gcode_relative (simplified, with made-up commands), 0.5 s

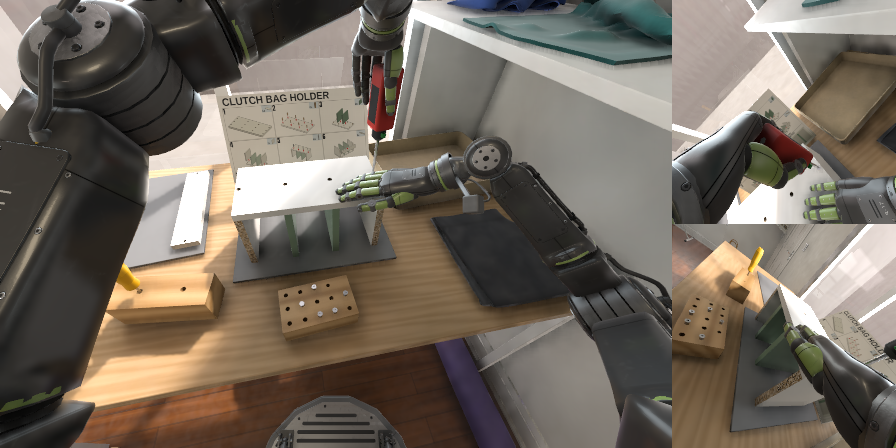R 482 -102 136, 7 23 -97, 22 95 24, 30, tips 55 104 74, 28 143 96, 5 155 100, -17 145 97, -40 123 85. L 585 -85 337, -1 -2 -100, -100 5 1, 32, tips 32 -25 123, 18 -74 125, 4 -68 124, -12 -64 121, -27 -68 109. Base. Head 0 47. Camera 101 -1 526, 68 0 -73, 0 -100 0

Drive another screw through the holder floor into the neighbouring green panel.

T1 G91 G1 X-0.9 Y0.4 Z0.5 A0.0 B0.0 C0.0 S15.2
T1 M100 (index) -1.3 -0.2 0.7
T1 M100 (ring) -0.8 -0.5 0.1
T2 G91 G1 X-52.6 Y40.9 Z39.3 A0.3 B-0.6 C-6.6 S17.6
T2 M100 (thumb) 4.0 0.0 0.0
T2 M100 (ring) 0.0 -0.9 -0.1
